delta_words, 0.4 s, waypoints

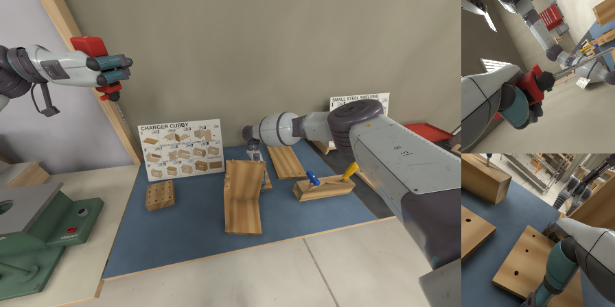R 143 663 552, -1 100 -2, 9 -2 -100, 119, tips 21 -31 142, 30 145 144, 6 146 145. L -260 90 455, 56 2 83, -82 11 56, 0, tips 13 -57 141, 27 -38 131, 8 -44 97. Base. Head -11 41. Camera 1441, 0 66 76, 100 0 0

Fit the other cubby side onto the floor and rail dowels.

R right 0 tipaway 0t500503501i500495504m500496502 L up 1 tipaway 0t504482492i499503497m500505495
